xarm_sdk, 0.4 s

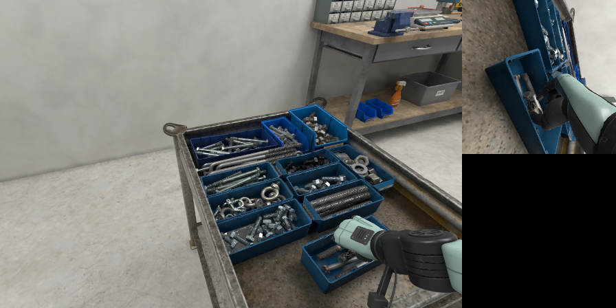R 646 258 41, 19 -42 -88, 91 41 0, 15, tips 15 26 124, 15 68 125, 6 44 73, -10 40 65, -21 39 59. Camera 404 643 589, 77 -26 -59, -33 -94 -1
arm.set_servo_cartesian([645.8, 257.7, 41.4, 180.0, 27.8, 114.4])
arm.set_gripper_position(133)
arm.move_thumb(14.9, 25.9, 124.3)
arm.move_index(15.5, 68.1, 124.9)
arm.move_middle(6.3, 43.8, 73.5)
arm.move_ring(-9.6, 40.2, 64.7)
arm.move_little(-21.3, 39.0, 59.0)

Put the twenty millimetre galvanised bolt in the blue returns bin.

arm.set_servo_cartesian([649.7, 259.7, 77.7, 180.0, 27.4, 114.5])
arm.set_gripper_position(413)
arm.move_thumb(14.8, 3.1, 124.3)
arm.move_index(15.2, 88.9, 124.9)
arm.move_middle(6.5, 43.8, 74.3)
arm.move_ring(-9.6, 40.1, 66.3)
arm.move_little(-20.7, 38.6, 59.4)
